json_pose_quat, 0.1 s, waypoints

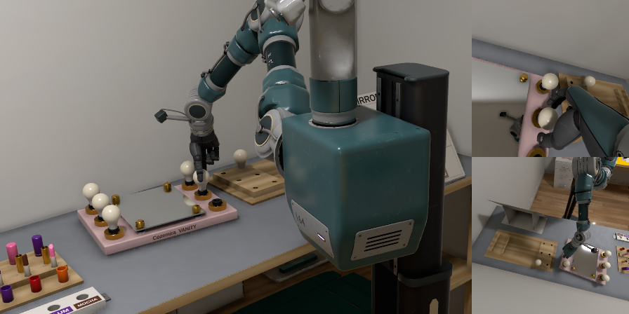R 94 -680 92, 8 24 -97, -29 -92 -25, 58, tips 15 10 124, 23 83 126, 6 83 126, -10 40 66, -22 39 59. Base. Camera 510 845 677, -31 -90 -32, -94 34 -7
{"arm": {"position": [0.094, -0.680, 0.092], "rotation": [0.124, -0.980, 0.152, -0.020], "gripper": 0.058, "thumb": [0.015, 0.010, 0.124], "index": [0.023, 0.083, 0.126], "middle": [0.006, 0.083, 0.126], "ring": [-0.010, 0.040, 0.066], "little": [-0.022, 0.039, 0.059]}, "base": [0.000, 0.000, 0.000]}

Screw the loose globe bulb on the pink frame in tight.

{"arm": {"position": [0.093, -0.679, 0.092], "rotation": [0.123, -0.979, -0.163, 0.020], "thumb": [0.016, 0.010, 0.124], "index": [0.024, 0.083, 0.126], "little": [-0.021, 0.038, 0.059]}}
